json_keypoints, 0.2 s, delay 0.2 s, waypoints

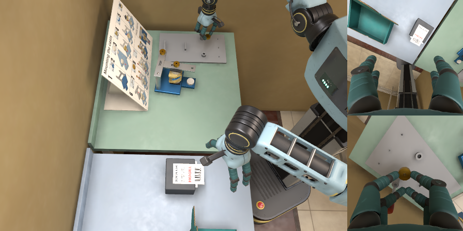R 190 -626 98, 0 0 -100, 95 30 0, 20, tips 19 -19 131, 19 17 131, -19 7 127, -19 -6 127. L 520 32 385, 0 0 -100, 0 -100 0, 112, tips 19 66 131, 19 -66 131, -19 -66 131, -19 66 131. Camera 774 197 1139, -22 -42 -88, -90 43 2
{"right": {"points": [190.3, -625.7, 218.1, 170.9, -631.9, 98.2, 208.9, -619.7, 98.0], "thumb": [18.8, -18.7, 130.9], "index": [18.6, 17.4, 131.3], "middle": [-18.6, 7.1, 127.0], "ring": [-18.6, -5.6, 127.0]}, "left": {"points": [520.0, 32.2, 505.5, 519.6, -33.4, 385.3, 519.6, 98.3, 385.6], "thumb": [18.6, 66.1, 131.0], "index": [18.6, -66.1, 131.0], "middle": [-18.6, -66.1, 131.0], "ring": [-18.6, 66.1, 131.0]}}

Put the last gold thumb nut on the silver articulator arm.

{"right": {"points": [189.3, -626.0, 326.3, 186.0, -638.4, 206.3, 192.3, -614.0, 206.2], "thumb": [18.7, -7.5, 127.3], "index": [18.6, -1.0, 124.5], "middle": [-18.6, 2.4, 124.9], "ring": [-18.6, -1.5, 125.3]}, "left": {"points": [519.4, 32.2, 505.6, 519.2, -33.5, 385.5, 519.2, 98.2, 385.6]}}
